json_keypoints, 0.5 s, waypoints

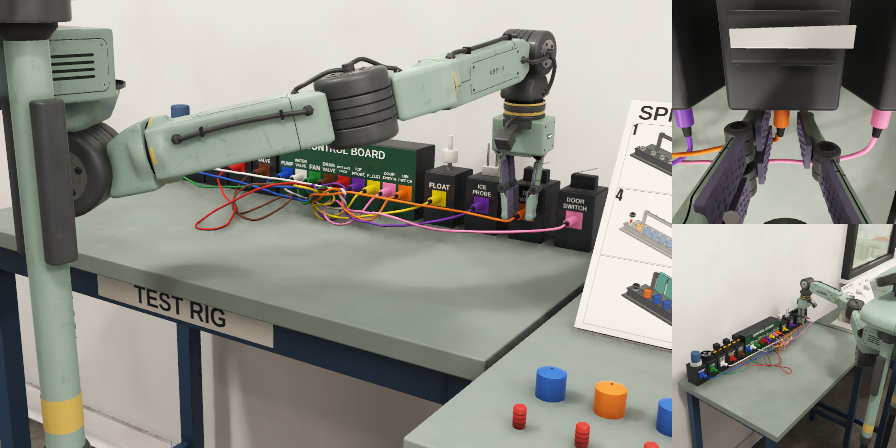R 842 -285 64, 7 1 -100, 13 -99 0, 21. Base. Camera -339 -953 394, 72 65 -26, 67 -74 1
{"arm": {"points": [832.8, -286.3, 183.8, 838.8, -264.5, 64.1, 844.3, -305.6, 64.1]}, "base": [0.0, 0.0, 0.000]}

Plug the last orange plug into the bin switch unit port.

{"arm": {"points": [829.1, -286.1, 218.7, 835.0, -264.1, 99.0, 840.6, -305.5, 99.0]}, "base": [0.1, 0.0, 0.000]}
